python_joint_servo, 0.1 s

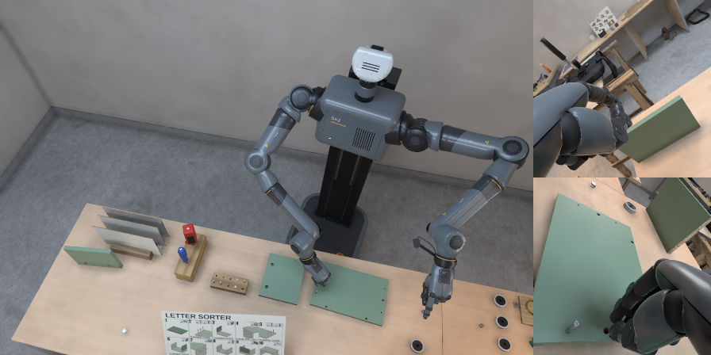R joints 52 28 -83 83 56 -32 5, 530 69 55, -1 0 -100, 39 92 0, 0, tips 17 39 123, 24 54 124, 6 53 124, -13 42 57. L joints 20 107 -39 123 46 -41 75, 560 420 342, 14 4 -99, -96 -26 -14, 0, tips 36 -77 95, 30 -110 121, 6 -40 65, -13 -38 59. Torso joints 755. Base. Camera 1145 111 1638, -51 -23 -83, -41 91 0
right.servo_j([0.903, 0.492, -1.441, 1.447, 0.979, -0.552, 0.084])
right.gripper.move(0.000)
right.move_thumb(0.017, 0.039, 0.123)
right.move_index(0.024, 0.054, 0.124)
right.move_middle(0.006, 0.053, 0.124)
right.move_ring(-0.013, 0.042, 0.057)
left.servo_j([0.358, 1.863, -0.675, 2.144, 0.809, -0.721, 1.309])
left.gripper.move(0.000)
left.move_thumb(0.036, -0.077, 0.095)
left.move_index(0.030, -0.110, 0.121)
left.move_middle(0.006, -0.040, 0.065)
left.move_ring(-0.013, -0.038, 0.059)
torso.move(0.755)
base.move(0.000, 0.000, 0.000)

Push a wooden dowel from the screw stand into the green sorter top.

right.servo_j([0.900, 0.487, -1.443, 1.437, 0.980, -0.548, 0.080])
right.move_thumb(0.018, 0.045, 0.121)
right.move_index(0.024, 0.051, 0.123)
right.move_middle(0.006, 0.050, 0.123)
right.move_ring(-0.013, 0.041, 0.058)
